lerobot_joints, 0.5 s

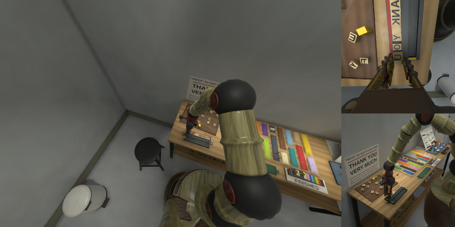R joints -21 16 40 100 0 23 116, 479 174 70, 1 0 -100, -100 8 -1, 25. Torso joints 258. Base. Camera 45 212 956, 53 14 -84, 26 -96 0
{"j1.pos": -21.1, "j2.pos": 16.1, "j3.pos": 40.5, "j4.pos": 100.0, "j5.pos": -0.3, "j6.pos": 22.6, "j7.pos": 115.7, "grip.pos": 19, "t1.pos": 257.5, "forward.pos": 0.0, "left.pos": 0.0, "turn_left.pos": 0.0}

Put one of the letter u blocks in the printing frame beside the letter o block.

{"j1.pos": -21.2, "j2.pos": 18.1, "j3.pos": 41.3, "j4.pos": 98.8, "j5.pos": -0.4, "j6.pos": 21.0, "j7.pos": 115.8, "grip.pos": 12, "t1.pos": 257.5, "forward.pos": 0.2, "left.pos": 0.1, "turn_left.pos": 0.0}
